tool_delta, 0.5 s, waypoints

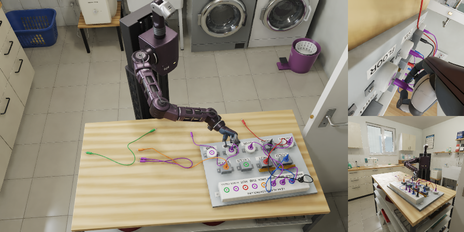R 255 1360 835, 6 35 -94, 100 3 8, 7, tips 13 25 90, 15 52 92, 6 38 53, -9 36 47, -18 35 43. Base. Camera 1427, -2 79 61, 100 3 0

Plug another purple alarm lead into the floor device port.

R489500494500500501503t501499500i499502500m499499509r500498509l500498506 B500500500
